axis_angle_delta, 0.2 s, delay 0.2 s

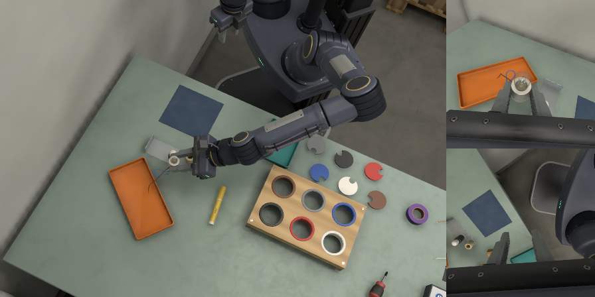R 344 98 271, 0 0 -100, -96 -27 0, 36. L 605 355 140, 74 -35 -57, -42 -91 1, 29. Camera 782 841 1450, -22 -33 -92, -91 40 8

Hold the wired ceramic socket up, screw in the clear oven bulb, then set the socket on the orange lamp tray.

right position: 0.0 -0.6 0.1; rotation: -0.14 -0.14 0.98 0.9
left position: 7.3 1.7 -2.9; rotation: 0.04 -0.01 1.00 17.8; gripper: 2.3
